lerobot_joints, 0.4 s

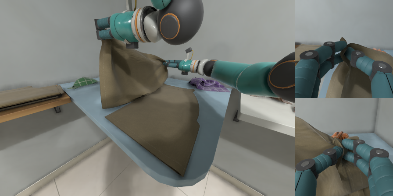R joints 75 16 20 35 91 -56 -2, 792 -108 108, 64 77 2, 77 -64 1, 0, tips 0 -8 145, 12 5 146, -12 5 146. L joints 151 6 -140 99 -96 100 65, 547 127 221, 64 77 2, 77 -64 0, 0, tips 0 8 145, 12 -4 146, -12 -5 146. Torso joints 423. Base. Head 0 25. Camera 194 0 168, 91 0 -42, 0 -100 0
{"right_j1.pos": 74.8, "right_j2.pos": 16.5, "right_j3.pos": 20.4, "right_j4.pos": 35.4, "right_j5.pos": 90.8, "right_j6.pos": -55.6, "right_j7.pos": -1.8, "right_grip.pos": 0, "right_thumb_x.pos": 0.0, "right_thumb_y.pos": -8.3, "right_thumb_z.pos": 144.8, "right_index_x.pos": 11.5, "right_index_y.pos": 4.7, "right_index_z.pos": 146.0, "right_middle_x.pos": -11.5, "right_middle_y.pos": 5.4, "right_middle_z.pos": 145.8, "left_j1.pos": 151.0, "left_j2.pos": 5.5, "left_j3.pos": -140.4, "left_j4.pos": 99.0, "left_j5.pos": -96.1, "left_j6.pos": 99.6, "left_j7.pos": 65.4, "left_grip.pos": 0, "left_thumb_x.pos": 0.0, "left_thumb_y.pos": 8.4, "left_thumb_z.pos": 144.9, "left_index_x.pos": 11.5, "left_index_y.pos": -3.6, "left_index_z.pos": 145.9, "left_middle_x.pos": -11.5, "left_middle_y.pos": -4.9, "left_middle_z.pos": 146.0, "t1.pos": 423.2, "forward.pos": 0.0, "left.pos": 0.0, "turn_left.pos": 0.0, "pan.pos": -0.1, "tilt.pos": 25.0}

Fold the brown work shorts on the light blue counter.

{"right_j1.pos": 71.0, "right_j2.pos": 16.1, "right_j3.pos": 21.3, "right_j4.pos": 40.1, "right_j5.pos": 91.7, "right_j6.pos": -57.0, "right_j7.pos": -1.3, "right_grip.pos": 0, "right_thumb_x.pos": 0.0, "right_thumb_y.pos": 18.8, "right_thumb_z.pos": 128.1, "right_index_x.pos": 11.5, "right_index_y.pos": -16.2, "right_index_z.pos": 134.2, "right_middle_x.pos": -11.5, "right_middle_y.pos": -15.4, "right_middle_z.pos": 134.7, "left_j1.pos": 150.8, "left_j2.pos": 1.3, "left_j3.pos": -136.6, "left_j4.pos": 98.2, "left_j5.pos": -92.2, "left_j6.pos": 103.4, "left_j7.pos": 67.6, "left_grip.pos": 0, "left_thumb_x.pos": 0.0, "left_thumb_y.pos": -19.3, "left_thumb_z.pos": 127.5, "left_index_x.pos": 11.5, "left_index_y.pos": 18.1, "left_index_z.pos": 133.5, "left_middle_x.pos": -11.5, "left_middle_y.pos": 15.7, "left_middle_z.pos": 134.9, "t1.pos": 423.1, "forward.pos": 0.1, "left.pos": 0.1, "turn_left.pos": 0.0, "pan.pos": 0.0, "tilt.pos": 25.0}
